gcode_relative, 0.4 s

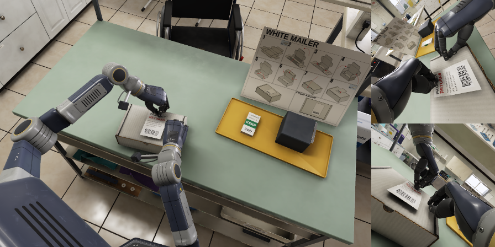R 540 -29 940, 56 6 -83, 82 10 56, 0, tips 14 42 123, 22 51 125, 4 50 125, -12 51 122, -27 53 110. L 599 41 937, 1 -8 -100, -26 96 -8, 0, tips 13 -45 122, 21 -49 125, 3 -51 124, -13 -51 121, -27 -53 109. Base. Camera 68 -159 1753, 53 9 -84, 24 -97 4

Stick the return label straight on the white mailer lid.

T1 G91 G1 X-0.8 Y-0.2 Z-10.1
T1 M100 (thumb) 0.8 1.0 0.3
